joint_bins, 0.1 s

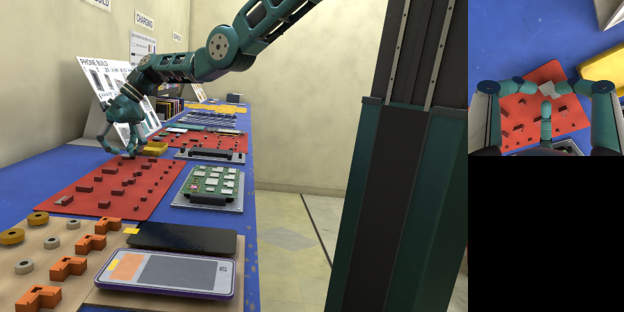R joints 59 44 41 38 -70 107, 418 -437 19, 0 0 -100, -99 -10 0, 32, tips 0 -25 137, 21 12 136, -21 12 137. Torso joints 716. Base. Camera 474 457 262, -38 -89 -25, -93 37 9

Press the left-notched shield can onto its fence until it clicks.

128 128 126 128 129 127 55 128 128 128 128 128 128 128 128 128 128 128 128 128
